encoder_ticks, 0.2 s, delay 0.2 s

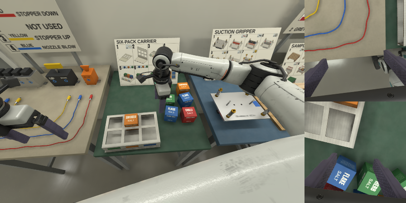R joints 71 34 -78 96 -105 93 -26, 473 -145 109, 0 0 -100, 100 -7 0, 82. L joints 82 71 -82 118 -92 92 -143, 389 325 173, 0 0 -100, -16 -99 0, 128. Torso joints 395. Base. Head -15 52. Camera 143 -20 577, 60 -16 -79, -26 -97 0
2858,2429,1164,3137,848,3105,1755,82,2980,2856,1113,3387,999,3090,425,128,395,0,0,2048,1877,2639

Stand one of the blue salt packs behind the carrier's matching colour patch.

2856,2550,1177,3115,868,3083,1584,82,2980,2856,1113,3387,998,3090,425,128,395,0,0,2048,1877,2639
